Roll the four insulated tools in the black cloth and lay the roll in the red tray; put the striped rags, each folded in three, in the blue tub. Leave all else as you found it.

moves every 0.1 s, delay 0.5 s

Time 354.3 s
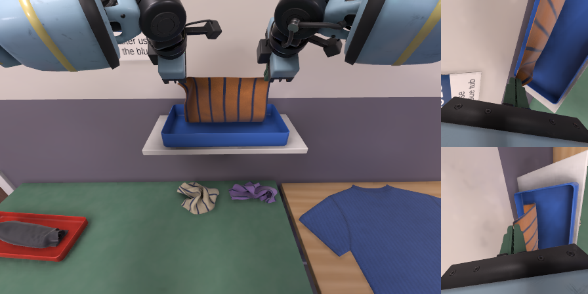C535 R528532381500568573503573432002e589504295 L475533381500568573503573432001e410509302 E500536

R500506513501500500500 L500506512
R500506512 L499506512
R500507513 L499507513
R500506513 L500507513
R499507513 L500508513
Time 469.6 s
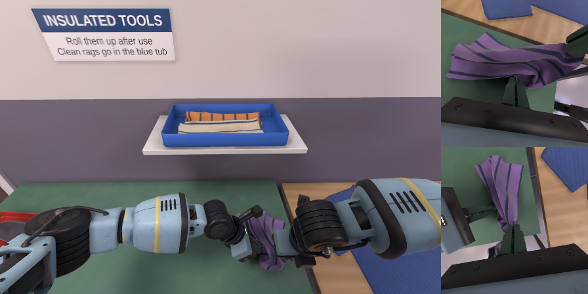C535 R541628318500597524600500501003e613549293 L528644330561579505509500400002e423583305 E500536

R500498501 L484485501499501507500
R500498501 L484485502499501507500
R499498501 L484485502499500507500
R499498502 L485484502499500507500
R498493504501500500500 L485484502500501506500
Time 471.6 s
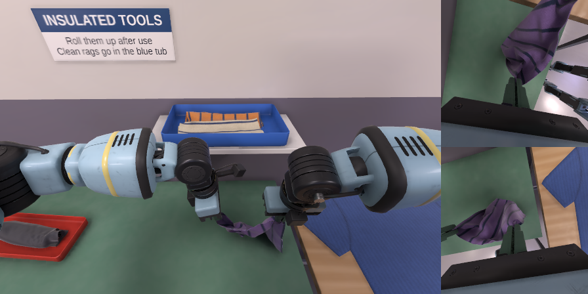C535 R534603329500596530600500501003e608535296 L497609334522597511506510401002e409550310 E500536

R495485504 L490480502505500504500
R494484505 L489480502504500505500
R494485505501500500500 L489481502504500505500
R494486505 L490481502504500504500
R494485505 L490480502504499504500
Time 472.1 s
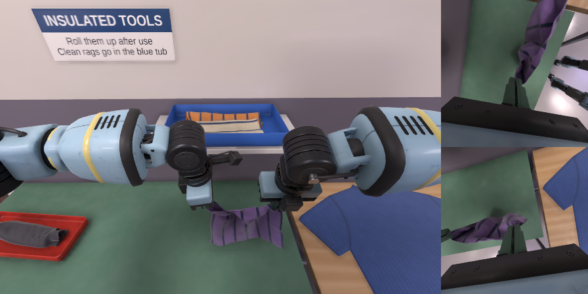C535 R531595332499595531600500500003e605531298 L491599335515597519506518402002e407542310 E500536

R494484505501500500500 L490480501504499504500
R495485504 L490481501504500504500
R495487504501500500500 L491483502504500504500
R496489503 L493487502503500503500
R497493502 L495491501502500502500e498490497
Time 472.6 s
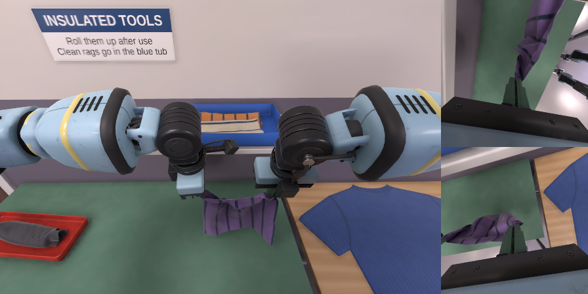C535 R528587335499595532600500501003e603527298 L485589336507596527504526404002e405534308 E500536

hold
R500499501 L499499500
L500500500
hold
hold
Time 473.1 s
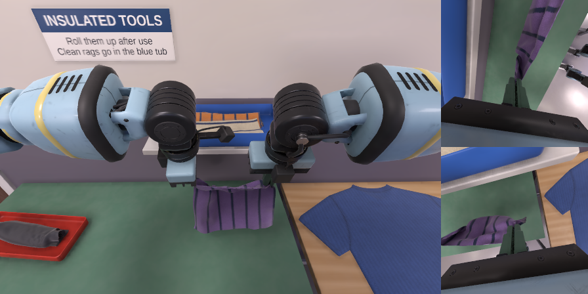C535 R525579337499594534600500501003e600524299 L480579337501594533503533406002e404528307 E500536

hold
hold
hold
hold
hold
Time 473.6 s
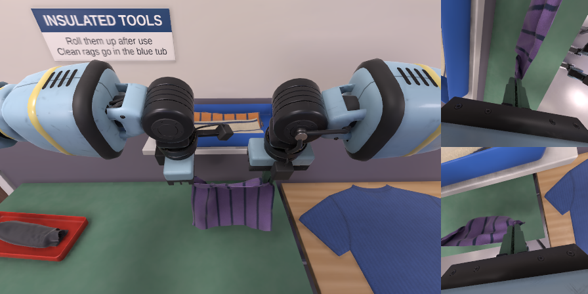C535 R525578337499594534600500501003e600523299 L480578337500594534503534406002e403527306 E500536

hold
hold
hold
hold
hold
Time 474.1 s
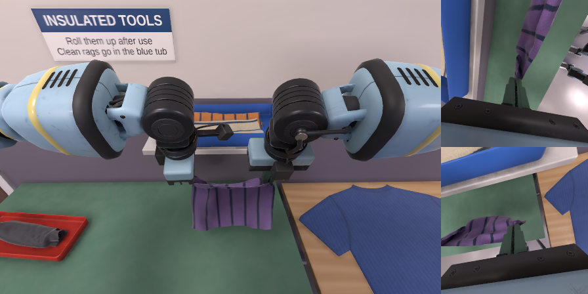C535 R525578337499594534600500501003e600523299 L480578337500594534503534406002e403527306 E500536

hold
hold
hold
hold
hold
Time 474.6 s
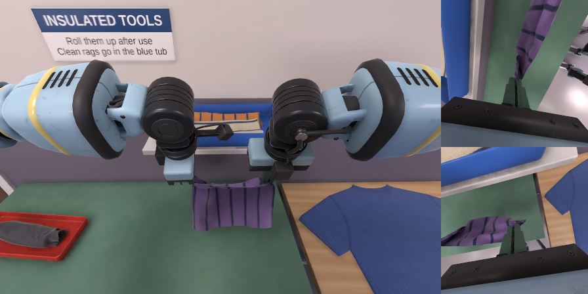C535 R525578337499594534600500501003e600523299 L480578337500594534503534406002e403527306 E500536

hold
hold
hold
hold
hold
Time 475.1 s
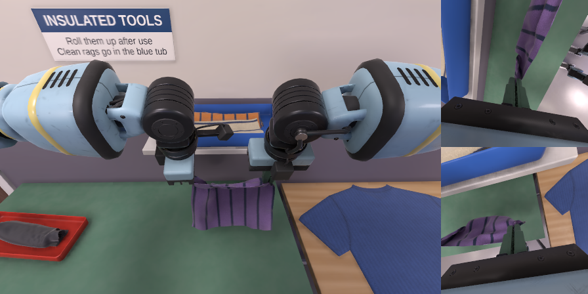C535 R525578337499594534600500501003e600523299 L480578337500594534503534406002e403527306 E500536

R500499500 L499499500
R499498500 L498498500
R499497500 L496496500
R499496500 L494496500
R499495500 L493496500
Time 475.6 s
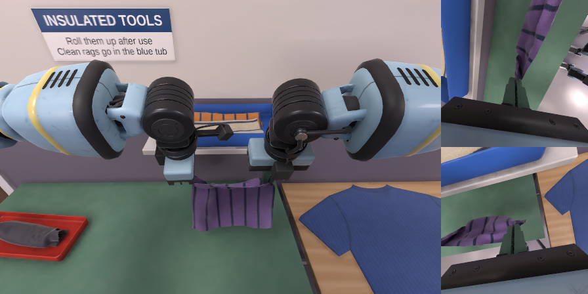C535 R525578337499594534600500501003e600523299 L480578337500594534503534406002e403527306 E500536

R498495500 L493495500
R498495500 L493495500
R499495500 L493495500
R500495500 L493495500
R500495500 L493495500
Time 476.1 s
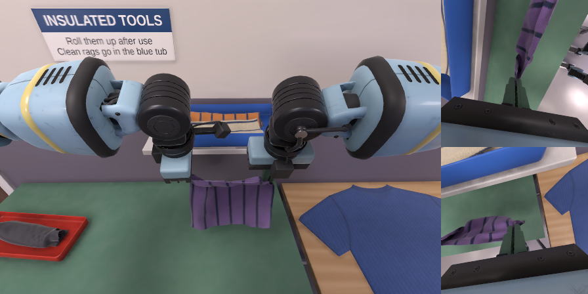C535 R524577337499594534600500501003e599523299 L478577337500594534503534406002e402526305 E500536

R500497500 L494497500
R501498500 L495498500
R501499500500501499500
R502500500
R502501500500500499500
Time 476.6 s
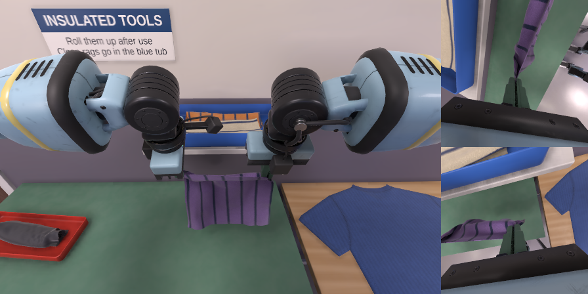C535 R523574337499594534600501501003e599522299 L475574337501594534502534406002e399525304 E500536

hold
hold
hold
hold
hold
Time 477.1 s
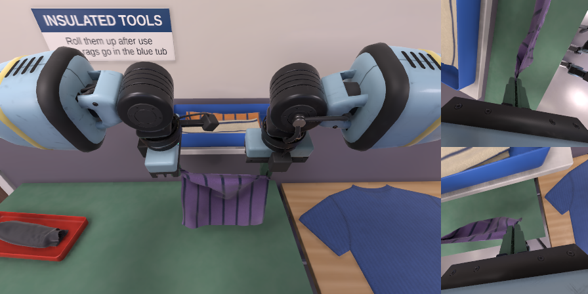C535 R523573337499594534600501500003e598521299 L473573337501594534503534406002e397525303 E500536

hold
hold
hold
hold
hold
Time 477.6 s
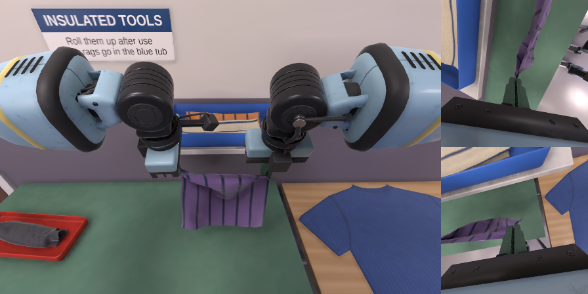C535 R523573337499594534600501501003e598521299 L473573337501594534503534406002e397525303 E500536

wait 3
R502499500 L499498501
R502496500 L499496501
R501492500 L500492500501499501500
R500488500501500499500e499491497 L502489500
R500483500502500499500e499488496 L503485500501500501500
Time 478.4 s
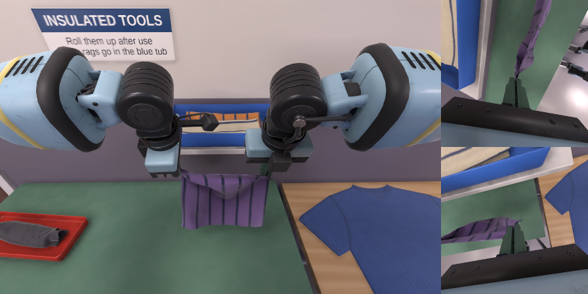C535 R523573337499594534600501501003e598521299 L473573337501594534503534406002e397525303 E500536

R500480500502500500500 L503482500502500500500
R500479500501500500500 L502480501502500500500
R500476501502500500500 L501477501503500500500
R500476501502500500500 L500478500
R500476500502500500500 L500479500502500500500
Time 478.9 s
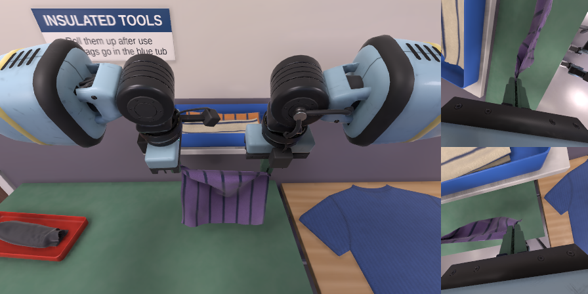C535 R523570337500594535600500500003e598519299 L474570337500594535503535406002e398524303 E500536

R500477500503500499500 L500479500502500500500
R500477501 L500480500502500500500e502487495
R500476501502500500500 L500480501503500501500
R500476501503500500500 L500478501503500501500
R500477501503500500500 L500478501503500500500
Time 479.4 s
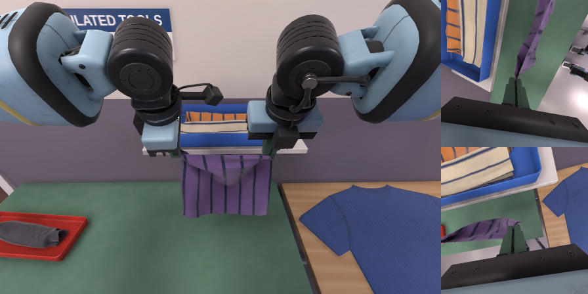C535 R523558337499593538600500500003e597513296 L475559337500592538503538408002e400518302 E500536

R500476502503500500500 L500476502503500500500
R500476504504500500500 L500477504504500500500
R500477505504500500500e497488494 L500477505504500500500
R500477505505500500500 L499477505505500500500
R500477506505500500500 L499477505505500500500
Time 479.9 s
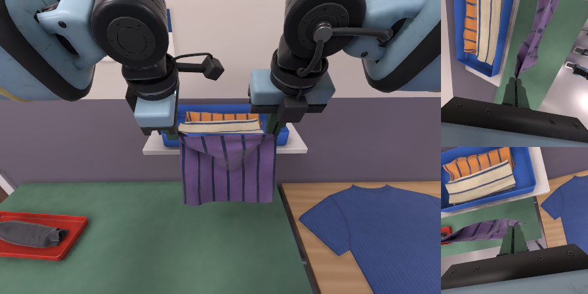C535 R523545338500591542600500500003e596508294 L475548338500591542503542409002e401513300 E500536

R500477506505500500500 L500476506505500500500
R500477507505500500500 L500477507505499500500
R500477506505500500500 L500477506505500500500e503488494
R500477506505500500500 L500478506505500500500
R500477506505500500500 L499477506506500500500
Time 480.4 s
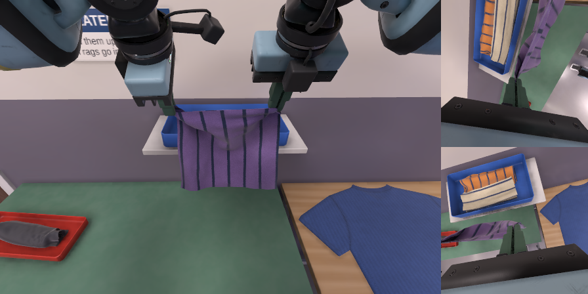C535 R523532340500587549600500500003e595502291 L475535339500587549503549413002e402508298 E500536

R500477506505500500500 L499477506506500501500
R500478506505500500500 L500477506505500500500
R500477507505500500500 L500478507505500500500
R500477507505500500500 L499477507505500500500
R500478508505500500500e494491495 L499478508505500500500
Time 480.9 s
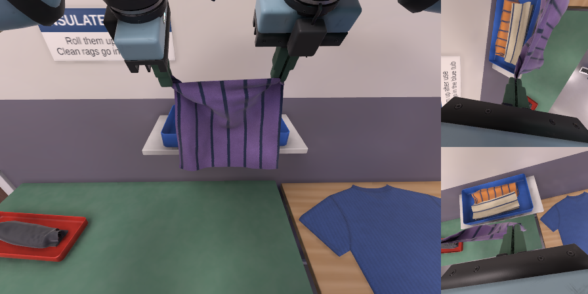C535 R523520343500583556600500501003e593498289 L475523342500583556503556417002e404502295 E500536

R500480512505500500500e495492495 L500481512505499500500
R500484516505500500500 L500484516505499500500
R500493521503501500500 L499493521503500501500
R500495523503500500500 L499496523503500501500
R500499524 L499500524502500500500
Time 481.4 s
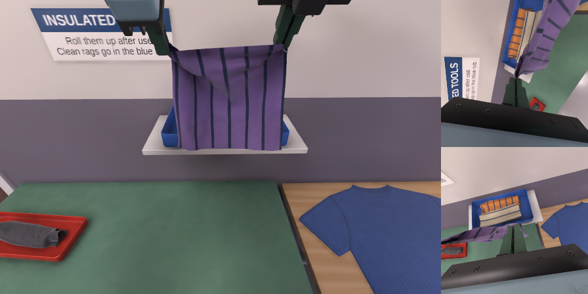C535 R522507346500577563600500501003e590494287 L475510346500577564503564423002e406498293 E500536

R500502524502500500500 L499502523
R500503523 L499503523502500500500
R500504523502500500500 L500504523e506503504
R499505522 L499506522e506503504
R500506520 L499507520
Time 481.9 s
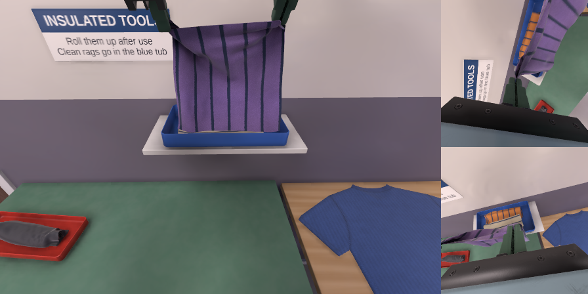C535 R523500356500573569600500500003e586493288 L475503355499572569503569428002e410497294 E500536

R500508516 L500508516
R500507512 L500507512
R500505507 L499505508
R500504504 L499504505
hold
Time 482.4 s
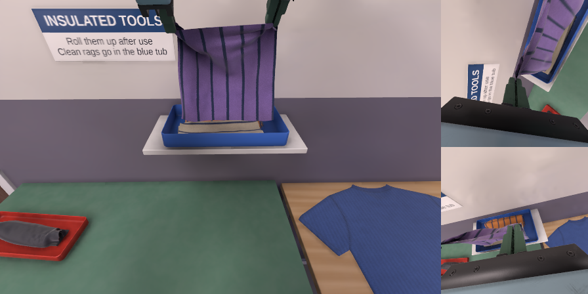C535 R522502368500571571600500500003e582496292 L475505368500571570503570429002e413499297 E500536

hold
hold
hold
hold
hold
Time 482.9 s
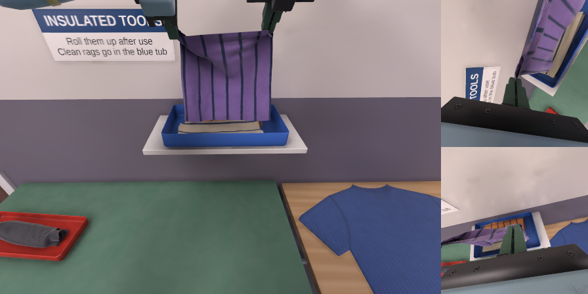C535 R522506374500571571600500500003e580498294 L475509374500571571503571429002e415502299 E500536

hold
hold
hold
hold
L500500500
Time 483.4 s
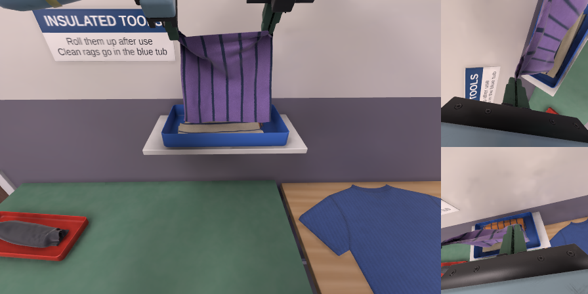C535 R522506374500571571600500500003e580498295 L475509374500571571503571429002e415502299 E500536

hold
hold
hold
hold
hold
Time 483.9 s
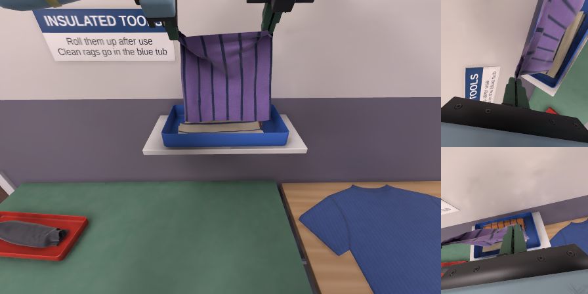C535 R522506374500571571600500500003e580498295 L475509374500571571503571429002e415502299 E500536

hold
hold
hold
hold
hold
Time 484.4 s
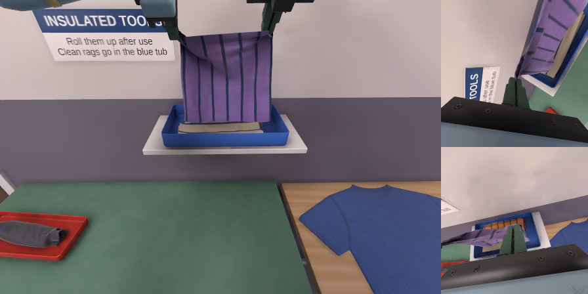C535 R522506374500571571600500500003e580498295 L475509374500571571503571429002e415502299 E500536

hold
hold
hold
hold
R500502501 L499502500
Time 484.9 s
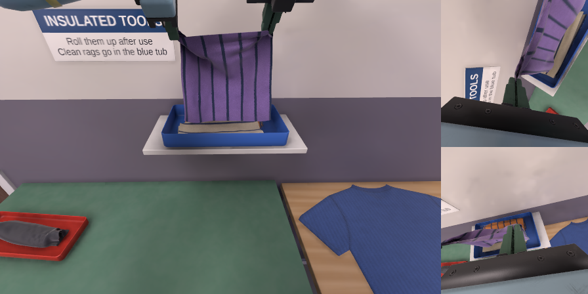C535 R522506374500571571600500500003e580498295 L475509374500571571503571429002e415502299 E500536

R499504501 L498504500
R497508500 L496507500
R495509499 L495509500
R495511500 L494511500
R495511500 L495512500
R496512500 L495512501
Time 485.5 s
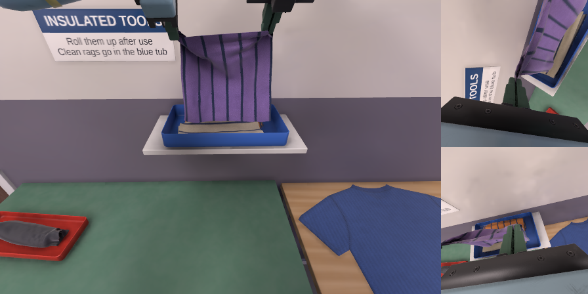C535 R522506375500571571600500500003e580498295 L475509374500571571503571429002e415502299 E500536

R497512501 L496512501
R498513501 L498512501
R499513502 L499513502
R500512503 L500512504
R500512505 L500511505
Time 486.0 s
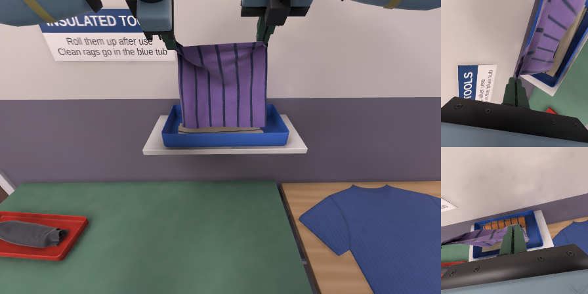C535 R520511375500571571600500500003e580500296 L473514374500571571503571429002e411505300 E500536

R500511506 L499511506e499502501
R500510507 L499511507
R500509508499500500500 L499509508
R500509509 L500509509
R500509509 L500509510499500500500
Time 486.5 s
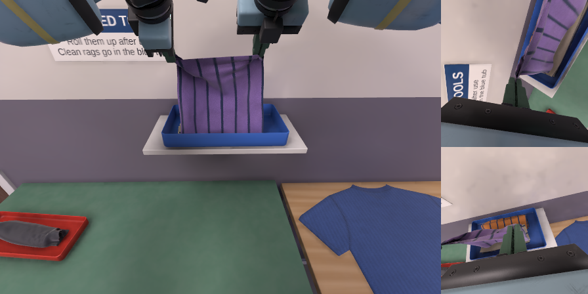C535 R519518375500571571600500500003e581502297 L471521375500571570503570429002e408508301 E500536

R501509509499500500500 L500509510
R501509509 L500509509499500500500
R500509509499500500500 L499510508
R500509509499500500500 L499510508499500501500
R500509508498500500500 L499509508498500501500
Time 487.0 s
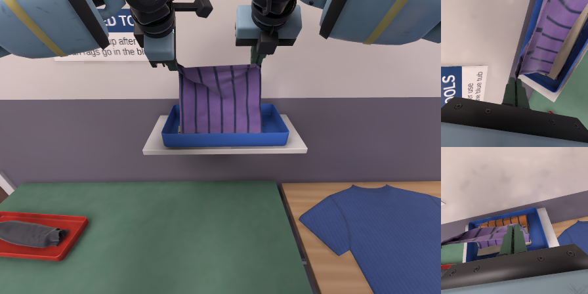C535 R519523379500571570600500500003e580505299 L471526379500571570503570429002e409510302 E500536

R500510507 L500510508498500500500
R500510507498500499500 L500511507
R500511505 L499511505499499500500
R500511503499500500500 L499510503498499500500
R501509502 L500509502
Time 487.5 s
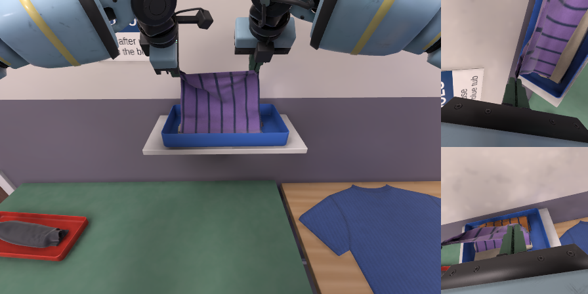C535 R519528384499573569600500500003e579508301 L471531384500573569503569427002e411513304 E500536

R501506501499500500500 L500506501
hold
hold
L500500500
hold
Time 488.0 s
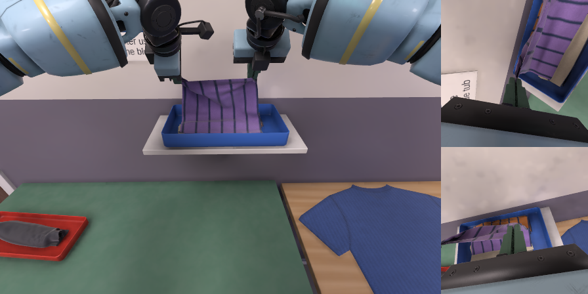C535 R519534387500575566600500500003e577511303 L471537387500575566503566425002e412516306 E500536

hold
hold
hold
hold
R500502499 L500502499
R500504498499500500500 L500504498499500500500
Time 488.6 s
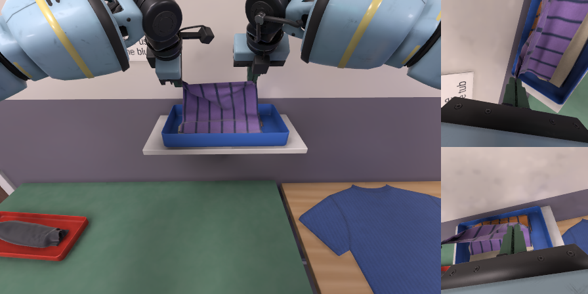C535 R519535388500575566600500501003e577512303 L471538387500575566503566425002e412517306 E500536

R501507495 L499507496
R501508493498500500500 L499508493498500500500
R501509492498500500500 L500509491498500500500
R500510491497500500500 L500509491497500500500
R500511491497500500500 L500511491497500501500
R500511491497500500500 L500511492497500501500e496500499
R501510492497501500500 L500510492497500500500e496500499
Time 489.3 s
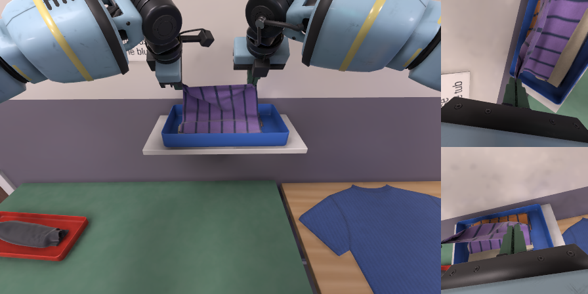C535 R519538386500576565600500501003e578512303 L471540386500576565503565424002e412517306 E500536

R501510492497500499500 L500510492497500500500e496502499
R500509492496500499500 L500510492497500500500
R500512492496500500500 L500512493496500500500
R500512493496500500500 L500511493496500500500
R501510494496500500500 L500510494496500500500
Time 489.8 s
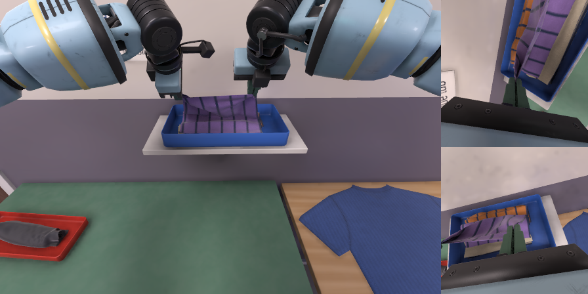C535 R519543381499579561600500500003e581513303 L471546381500579561503561421002e409518305 E500536

R500507495497500500500 L500508496496500500500
R500505497498500500500 L499506497
R500503499
hold
L500500500
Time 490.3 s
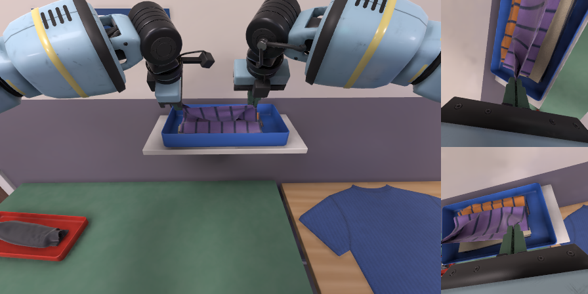C535 R519549377500583555600500500003e582515304 L471551377500583556503556417002e408520306 E500536

hold
R500500500499500500500 L500501500499500500500
R500502500 L500502500
R500504500498500500500 L500504500498500500500
R501508500496500500500 L500507500496500500500
R500510500494500500500 L500510500494500500500
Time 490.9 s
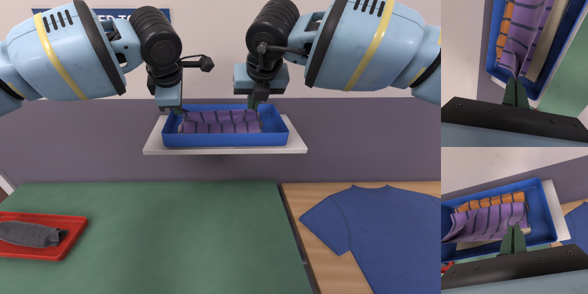C535 R519551376500585553600500500003e582516304 L471553376500584554503554416002e407521306 E500536

R500511502493500499500 L500511502493500500500
R500510505494500499500 L500510504493500500500
R500509507494500500500 L499509505494500500500
R500508508494500500500 L500507506494500500500
R500506510495500500500 L500505507495500500500
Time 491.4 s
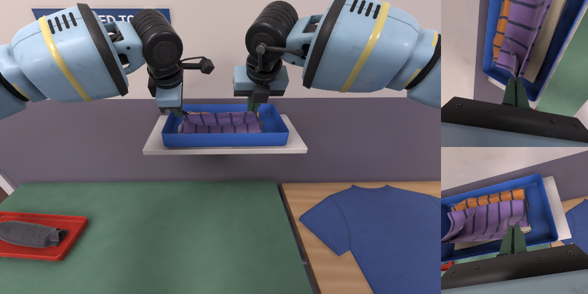C535 R519553376499587549600500500003e581517305 L471556376500587550503550413002e408522307 E500536

R500505510495500500500 L500504507495500500500
R500505510495500500500 L499504506495500500500
R500504511496500500500 L499504507496500500500
R500504511496500500500 L500505508495500500500
R500505510495500499500 L500505508495500500500
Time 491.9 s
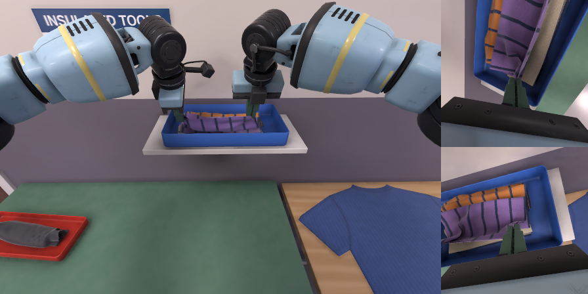C535 R519558380500592539600500500003e576520307 L471560379500592539503539408002e413524309 E500536

R500505510495500499500 L500504508495500500500
R499505510495500500500 L500504507495500500500
R500504511495500500500 L500504507494500500500
R500504510496500500500 L500505506494500500500
R500504507497500500500 L500504504496500500500
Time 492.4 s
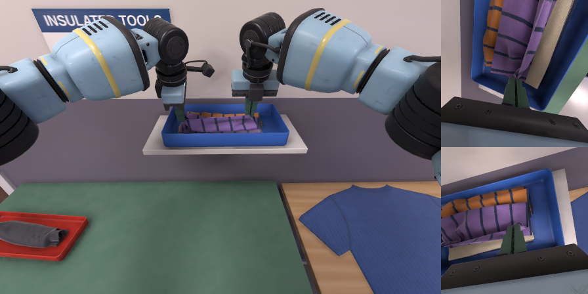C535 R519561385500595530600500500003e568522309 L471563383500595530503530405002e419526310 E500536

R500503504498500500500 L500502503498500501500
hold
R500500500500501499500
hold
hold
